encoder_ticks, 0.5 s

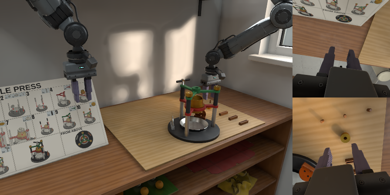R joints -28 19 -6 92 -28 -57 40, 200 -296 88, 0 0 -100, -3 -100 0, 46. L joints -31 79 -32 122 -34 -38 102, 140 379 237, 0 0 -100, 0 -100 0, 30. Torso joints 774. Base. Camera -580 556 505, 80 -48 -36, -51 -86 -1
1725,2269,1984,3090,1735,1394,2505,46,1697,2944,1682,3441,1660,1614,3206,30,774,0,0,2048

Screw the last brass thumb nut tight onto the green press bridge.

1763,2280,1971,3017,1743,1437,2475,46,1698,2943,1683,3441,1659,1614,3207,30,774,0,0,2048
